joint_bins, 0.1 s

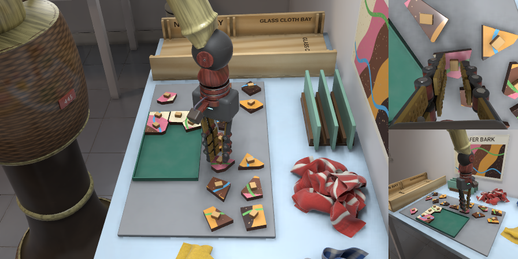R joints -3 40 35 80 -1 24 -82, 617 35 50, 0 -1 -100, 100 -7 0, 22. Torso joints 372. Camera 970 -654 768, -40 66 -64, 89 45 -9

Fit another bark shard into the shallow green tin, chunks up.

128 129 128 127 128 128 128 42 128
